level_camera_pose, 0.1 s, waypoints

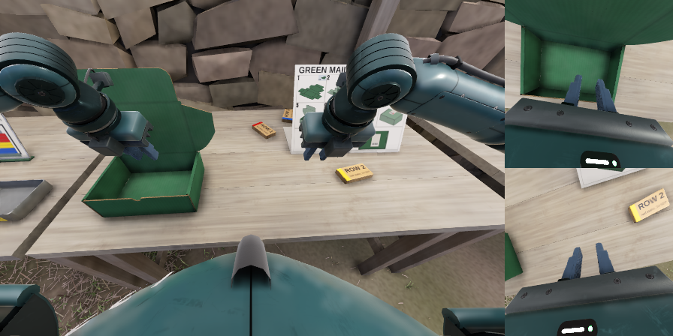R 147 258 295, 0 93 38, 100 0 1, 27. L -249 258 296, 1 93 37, 100 0 -1, 27. Base. Head 0 46. Camera 1206, 0 72 70, 100 0 0
R537565324500593538600500501027 L438565324501593537600500499027 B500500500 E500500

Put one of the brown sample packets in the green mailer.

R537565324500593537600499501027 B519450486 E499500
